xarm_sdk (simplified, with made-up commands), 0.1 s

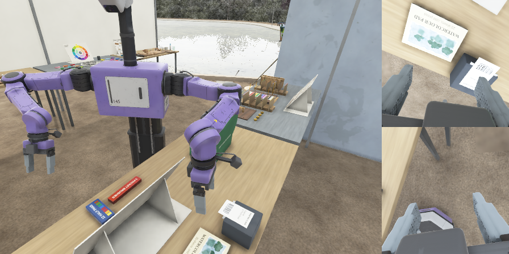R 439 -282 940, 34 0 -94, 1 -100 0, 76. L 596 383 1029, 3 10 -99, -97 25 0, 90. Base. Camera 1046 360 1514, -87 -5 -48, -8 100 3
right.set_servo_cartesian([438.9, -281.8, 940.1, 179.8, -20.1, 0.4])
right.set_gripper_position(689)
left.set_servo_cartesian([595.8, 382.7, 1028.9, -179.7, 6.0, -104.3])
left.set_gripper_position(816)
base.move(0.0, 0.0, 0.0)

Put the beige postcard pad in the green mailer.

right.set_servo_cartesian([438.7, -281.7, 939.9, 179.9, -20.1, 0.4])
left.set_servo_cartesian([615.2, 393.6, 958.8, -179.5, 8.4, -111.4])
base.move(0.1, 0.0, 0.0)
